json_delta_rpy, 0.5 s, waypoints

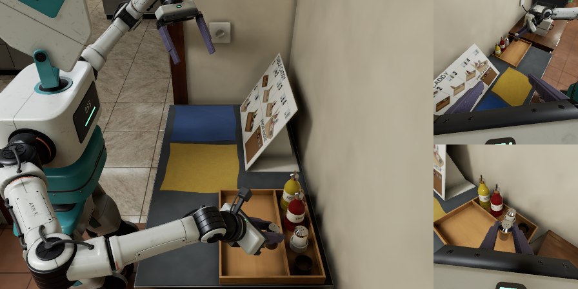R 670 -284 115, 63 44 -65, 57 -82 -1, 37. L 449 204 388, 39 -52 -76, -77 -64 5, 128. Base. Camera 534 -893 885, -1 79 -62, 100 1 -1

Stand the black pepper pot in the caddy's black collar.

{"right": {"position": {"x": 85.0, "y": -33.2, "z": -8.3}, "rotation": {"roll": -0.1, "pitch": -0.7, "yaw": -13.7}, "grip": 0.00}, "left": {"position": {"x": -0.2, "y": 0.0, "z": 0.1}}, "base": {"forward": -0.2, "left": 0.0, "turn_left": 0.0}}
